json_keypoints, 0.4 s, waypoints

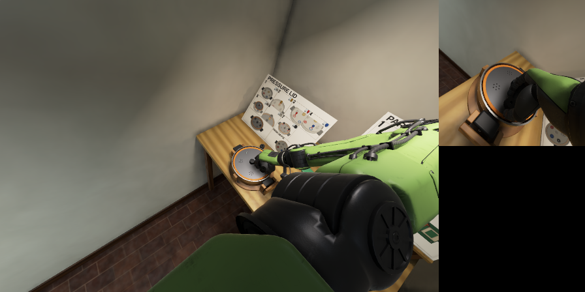R 282 -431 84, -2 0 -100, 99 13 -2, 33, tips 15 23 124, 24 71 126, 6 71 125, -10 40 66. Base. Head -37 54. Camera 108 -45 784, 46 -35 -81, -61 -80 0
{"arm": {"points": [283.7, -431.3, 204.3, 255.7, -434.2, 84.7, 307.9, -427.5, 83.9], "thumb": [14.9, 23.1, 124.3], "index": [24.3, 70.7, 125.5], "middle": [6.2, 70.6, 125.4], "ring": [-9.8, 40.5, 65.9]}, "base": [0.0, 0.0, 0.000], "head": [-0.650, 0.950]}

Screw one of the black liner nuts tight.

{"arm": {"points": [283.5, -431.8, 204.7, 260.8, -433.8, 85.0, 302.4, -428.7, 84.4], "thumb": [14.8, 27.6, 124.3], "index": [23.6, 64.1, 125.5], "middle": [6.2, 65.1, 125.4], "ring": [-9.7, 40.5, 66.0]}}
